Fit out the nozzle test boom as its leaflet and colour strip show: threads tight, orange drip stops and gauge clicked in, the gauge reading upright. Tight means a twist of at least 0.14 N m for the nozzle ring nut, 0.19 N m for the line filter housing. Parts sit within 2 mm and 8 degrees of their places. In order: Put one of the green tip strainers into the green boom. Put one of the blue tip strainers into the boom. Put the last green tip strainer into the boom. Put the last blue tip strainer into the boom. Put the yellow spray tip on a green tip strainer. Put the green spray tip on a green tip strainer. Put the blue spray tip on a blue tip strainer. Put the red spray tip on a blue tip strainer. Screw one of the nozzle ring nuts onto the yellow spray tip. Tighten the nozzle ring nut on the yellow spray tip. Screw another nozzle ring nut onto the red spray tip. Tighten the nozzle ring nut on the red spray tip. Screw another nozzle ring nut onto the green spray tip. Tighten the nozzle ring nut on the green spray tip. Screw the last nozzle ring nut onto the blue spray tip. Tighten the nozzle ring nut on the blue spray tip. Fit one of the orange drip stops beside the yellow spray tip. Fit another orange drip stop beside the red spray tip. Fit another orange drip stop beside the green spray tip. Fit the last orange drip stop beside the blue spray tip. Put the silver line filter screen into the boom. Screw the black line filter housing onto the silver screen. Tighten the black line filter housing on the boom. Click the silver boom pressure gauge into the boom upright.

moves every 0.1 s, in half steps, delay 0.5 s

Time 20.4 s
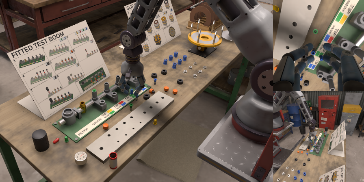C537 R502679483500600500403500524024t518480646i518520646m482520646r482480646e537533454

R500510500
R502522499
R500534500
R500536500t500501500i500499500
R500528500t500505500i500496500m500496500r500504500
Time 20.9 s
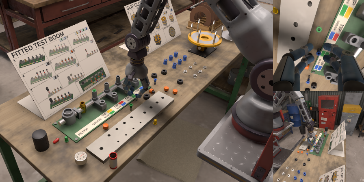C537 R504680483500600500404500529024t518480646i518520646m482520646r482480646e537534455

R500514500t500508500i500492500m500493500r500507500
Rt500504500i500496500m500494500r500506500
R500502500t500504500i500496500
Rt500503500i500496500m500496500r500504500
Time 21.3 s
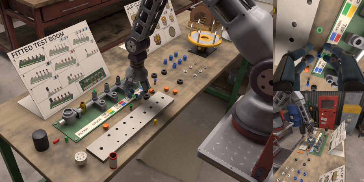C537 R504687483500600500404500528024t518480646i518520646m482520646r482480646e535538458

Rt500503499i500496499m500497499r500503499
Rt500501500i500500501m500500501r500500501
Ri500500501m500500501r500500501
R498496501t500503499i500495498m500495498r500505498
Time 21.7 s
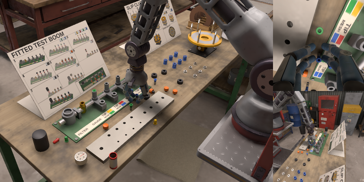C537 R504689483500600500404500528012t518486646i518514646m482514646r482486646e534540458

R492482500500492500500t500507497i500489495m500489495r500511495
R484464501500480500500t500509496i500487494m500486494r500514494
R464448505500458500500t500506498
R444438509500436500500t500502499i500497499m500492497r500508497
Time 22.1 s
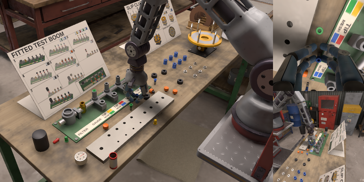C537 R504689483500600500404500528008t518489646i518512647m482513647r482487647e534540458

R430434509500422500500t500499501i500501501m500497499r500503499
R423434509498414501500
R426442511498414501500m500496499r500504499
R430450509500418500500t500498501i500504502m500499501r500501501
